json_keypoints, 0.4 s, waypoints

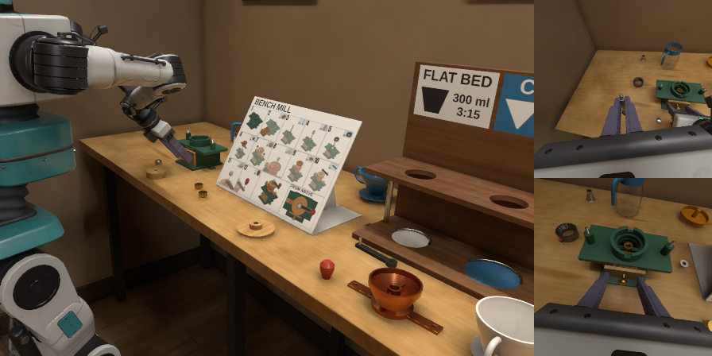R 601 39 39, 62 -16 -77, -24 -97 0, 64. L 555 261 252, 72 3 -70, 5 -100 0, 10. Base. Camera -395 -1030 492, 76 55 -34, 59 -81 3
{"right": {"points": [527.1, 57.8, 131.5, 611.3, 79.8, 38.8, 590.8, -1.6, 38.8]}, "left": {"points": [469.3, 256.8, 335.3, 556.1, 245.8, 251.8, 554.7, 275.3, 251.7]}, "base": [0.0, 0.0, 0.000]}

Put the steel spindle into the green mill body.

{"right": {"points": [521.3, 59.3, 131.5, 605.5, 81.2, 38.8, 585.0, -0.1, 38.9]}, "left": {"points": [469.2, 256.8, 335.5, 555.7, 250.6, 252.0, 554.8, 270.6, 251.9]}}
